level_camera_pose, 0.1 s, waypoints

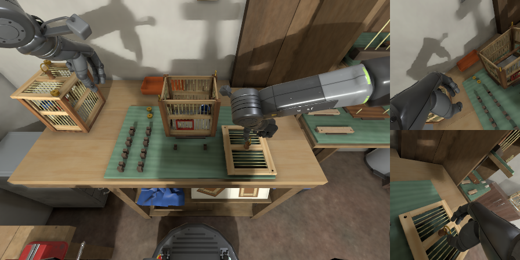R 202 461 342, 0 100 0, 87 0 50, 32, tips 15 23 124, 24 70 125, 6 70 125, -10 40 66, -21 39 60. L -271 272 378, 0 100 0, 0 0 -100, 20, tips 15 -30 124, 23 -65 125, 6 -64 125, -10 -40 66, -21 -39 59. Base. Head 0 50. Camera 1396, 0 78 62, 100 0 0
R551615336500600500587500550032t500500500i500500500m500500500r500500500l500500500 L432568345500600500500500400020t500500500i500500500m500500500r500500500l500500500 B500500500 E500500

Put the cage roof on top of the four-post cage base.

R551625336500600500587500550032r500500501 L432568345500600501501501400019i499501499m499501499 B500501500 E501499
